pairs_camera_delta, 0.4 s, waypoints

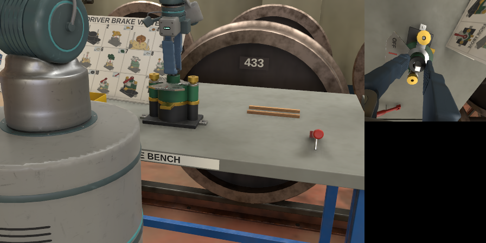R -20 -158 1165, 3 89 45, 27 -44 86, 36. Camera 1251, 1 -94 -33

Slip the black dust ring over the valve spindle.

position x=-1 y=+7 z=+2 grip=-6
